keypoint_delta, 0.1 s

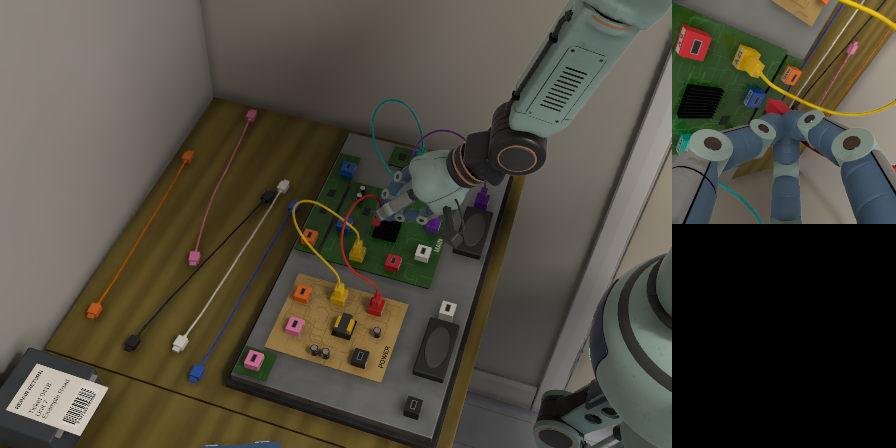R 81 924 812, -63 76 17, -72 -65 26, 0, tips 0 -7 148, 7 1 148, -4 4 148. Base. Camera 1907, 0 76 65, 100 0 0

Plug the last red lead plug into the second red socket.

R508529495528520490511510509t500517491i479491486m518488487 B500500500
